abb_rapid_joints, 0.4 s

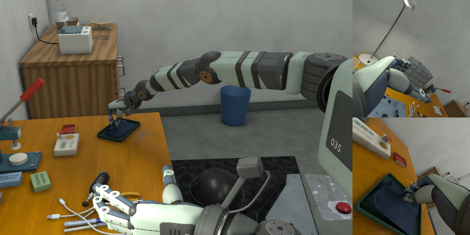R joints 89 42 -20 32 -16 -5 15, 578 -679 30, 17 -13 -98, 78 -59 21, 0, tips 13 32 106, 21 44 106, 5 45 106, -8 35 52. L joints 138 47 13 128 -45 27 7, 523 109 334, 32 -95 3, -95 -32 4, 81, tips 13 10 103, 18 -89 104, 3 -89 105, -11 -90 102. Torso joints 656. Camera 527 520 628, -13 -89 -44, -99 14 0
T_ROB_R: MoveAbsJ [88.7,41.6,-19.6,31.6,-16.4,-4.9,14.7], vmax, fine, tool0;
T_ROB_R: g_MoveTo 0.2;
T_ROB_R: Set_thumb [13.3,31.5,106.1];
T_ROB_R: Set_index [21.3,44.1,106.1];
T_ROB_R: Set_middle [5.2,44.6,106.4];
T_ROB_R: Set_ring [-8.3,34.7,52.0];
T_ROB_L: MoveAbsJ [137.9,46.8,13.5,128.4,-45.1,27.3,7.1], vmax, fine, tool0;
T_ROB_L: g_MoveTo 80.6;
T_ROB_L: Set_thumb [12.6,10.3,103.3];
T_ROB_L: Set_index [17.8,-89.0,104.3];
T_ROB_L: Set_middle [3.3,-89.5,105.3];
T_ROB_L: Set_ring [-10.6,-90.1,102.1];
Set_torso [655.6];

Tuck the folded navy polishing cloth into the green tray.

T_ROB_R: MoveAbsJ [88.9,41.4,-19.8,32.9,-16.2,-3.6,14.4], vmax, fine, tool0;
T_ROB_R: g_MoveTo 0.0;
T_ROB_R: Set_thumb [13.1,41.5,103.3];
T_ROB_R: Set_index [19.1,37.7,103.8];
T_ROB_R: Set_middle [4.9,39.9,104.1];
T_ROB_R: Set_ring [-8.3,34.7,52.2];
